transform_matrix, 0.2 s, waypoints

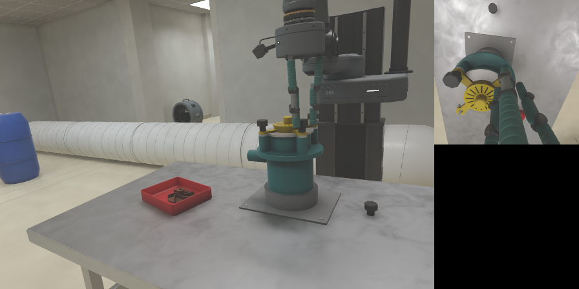R 568 0 990, -1 0 -100, 65 76 0, 33. Camera 1204 192 1104, -81 -54 -23, -54 84 -9
matrix: -0.764 0.646 -0.006 0.568 0.646 0.764 0.000 0.000 0.005 -0.004 -1.000 0.990; gripper: 0.033

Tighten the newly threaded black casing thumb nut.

matrix: -0.705 0.710 -0.006 0.568 0.710 0.705 0.000 0.000 0.005 -0.004 -1.000 0.990; gripper: 0.016
